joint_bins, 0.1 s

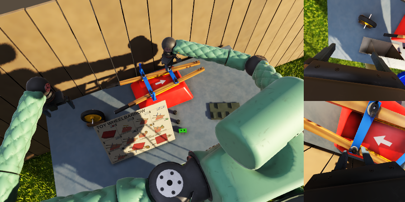R joints 59 26 -67 86 -119 95 17, 840 -64 167, 0 0 -100, -59 80 0, 42. L joints 87 85 -85 111 90 -92 26, 628 602 403, 0 0 -100, 0 -100 0, 110. Torso joints 792. Base. Camera -5 283 1303, 49 -11 -87, -35 -93 -8

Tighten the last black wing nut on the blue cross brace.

128 128 127 128 128 128 127 4 128 128 128 128 128 128 128 255 128 128 128 128
